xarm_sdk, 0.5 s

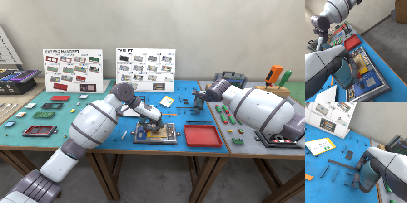R 901 -238 2, 3 14 -99, 99 -13 1, 7, tips 24 39 133, 26 78 135, 9 55 92. L 712 20 14, 0 -7 -100, 0 100 -7, 0, tips 24 -49 131, 28 -64 133, 9 -56 79. Base. Camera 234 3 556, 80 3 -60, 4 -100 0
right.set_servo_cartesian([900.8, -238.2, 2.5, 179.3, -8.3, 82.6])
right.set_gripper_position(51)
right.move_thumb(24.1, 38.8, 132.8)
right.move_index(26.2, 78.0, 135.3)
right.move_middle(9.0, 54.6, 92.3)
left.set_servo_cartesian([711.9, 20.0, 14.0, -175.8, -0.2, -180.0])
left.set_gripper_position(0)
left.move_thumb(23.8, -48.8, 131.2)
left.move_index(28.4, -64.0, 133.2)
left.move_middle(9.0, -55.6, 78.8)
base.move(0.0, 0.0, 0.0)

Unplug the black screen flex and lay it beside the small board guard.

right.set_servo_cartesian([911.1, -239.4, -3.0, 179.4, -8.2, 82.6])
right.set_gripper_position(54)
right.move_thumb(24.4, 38.4, 133.6)
right.move_index(25.8, 78.6, 135.3)
right.move_middle(9.0, 54.6, 92.4)
left.set_servo_cartesian([712.0, 19.8, 0.0, -175.7, -0.5, -180.0])
left.set_gripper_position(4)
left.move_thumb(25.0, -53.5, 131.0)
left.move_index(29.4, -59.8, 133.1)
left.move_middle(9.0, -55.8, 79.0)
base.move(0.0, 0.1, 0.0)
